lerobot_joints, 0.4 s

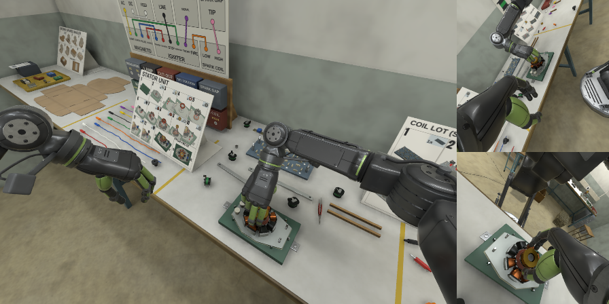R joints 79 18 -90 71 117 -93 -106, 434 -50 874, 1 1 -100, -92 38 0, 50, tips 15 14 124, 23 79 126, 6 79 125, -10 41 66, -21 39 60. L joints 84 81 -75 123 111 -65 -30, 360 250 1005, -1 1 -100, -36 93 1, 33, tips 15 -23 124, 24 -70 125, 6 -71 125, -10 -40 66, -22 -39 59. Torso joints 406. Base. Head 6 41. Camera 107 10 1382, 75 7 -66, 10 -100 0
{"right_j1.pos": 79.1, "right_j2.pos": 18.3, "right_j3.pos": -89.6, "right_j4.pos": 70.8, "right_j5.pos": 116.8, "right_j6.pos": -93.0, "right_j7.pos": -106.0, "right_grip.pos": 52, "right_thumb_x.pos": 15.2, "right_thumb_y.pos": 13.9, "right_thumb_z.pos": 124.1, "right_index_x.pos": 23.3, "right_index_y.pos": 79.2, "right_index_z.pos": 125.7, "right_middle_x.pos": 6.1, "right_middle_y.pos": 79.4, "right_middle_z.pos": 125.2, "right_ring_x.pos": -9.7, "right_ring_y.pos": 40.5, "right_ring_z.pos": 66.4, "right_little_x.pos": -21.4, "right_little_y.pos": 38.7, "right_little_z.pos": 59.6, "left_j1.pos": 83.8, "left_j2.pos": 81.4, "left_j3.pos": -75.2, "left_j4.pos": 123.4, "left_j5.pos": 111.3, "left_j6.pos": -65.4, "left_j7.pos": -29.5, "left_grip.pos": 34, "left_thumb_x.pos": 14.9, "left_thumb_y.pos": -22.7, "left_thumb_z.pos": 124.3, "left_index_x.pos": 24.0, "left_index_y.pos": -70.1, "left_index_z.pos": 125.0, "left_middle_x.pos": 6.4, "left_middle_y.pos": -70.8, "left_middle_z.pos": 125.0, "left_ring_x.pos": -9.9, "left_ring_y.pos": -40.2, "left_ring_z.pos": 66.1, "left_little_x.pos": -21.5, "left_little_y.pos": -38.7, "left_little_z.pos": 59.3, "t1.pos": 405.5, "forward.pos": 0.0, "left.pos": 0.0, "turn_left.pos": 0.0, "pan.pos": 5.6, "tilt.pos": 41.2}

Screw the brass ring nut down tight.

{"right_j1.pos": 80.8, "right_j2.pos": 12.6, "right_j3.pos": -92.5, "right_j4.pos": 66.1, "right_j5.pos": 114.8, "right_j6.pos": -101.9, "right_j7.pos": -121.5, "right_grip.pos": 41, "right_thumb_x.pos": 15.5, "right_thumb_y.pos": 15.4, "right_thumb_z.pos": 124.2, "right_index_x.pos": 23.3, "right_index_y.pos": 69.5, "right_index_z.pos": 125.7, "right_middle_x.pos": 6.1, "right_middle_y.pos": 70.6, "right_middle_z.pos": 125.2, "right_ring_x.pos": -9.8, "right_ring_y.pos": 40.1, "right_ring_z.pos": 65.9, "right_little_x.pos": -21.2, "right_little_y.pos": 38.6, "right_little_z.pos": 59.7, "left_j1.pos": 84.0, "left_j2.pos": 81.3, "left_j3.pos": -75.1, "left_j4.pos": 123.5, "left_j5.pos": 111.2, "left_j6.pos": -65.6, "left_j7.pos": -29.2, "left_grip.pos": 34, "left_thumb_x.pos": 15.0, "left_thumb_y.pos": -22.3, "left_thumb_z.pos": 124.3, "left_index_x.pos": 24.0, "left_index_y.pos": -70.2, "left_index_z.pos": 125.0, "left_middle_x.pos": 6.1, "left_middle_y.pos": -71.4, "left_middle_z.pos": 124.9, "left_ring_x.pos": -9.9, "left_ring_y.pos": -40.3, "left_ring_z.pos": 65.5, "left_little_x.pos": -21.1, "left_little_y.pos": -39.0, "left_little_z.pos": 58.5, "t1.pos": 404.6, "forward.pos": 0.0, "left.pos": 0.0, "turn_left.pos": 0.0, "pan.pos": 5.8, "tilt.pos": 41.2}
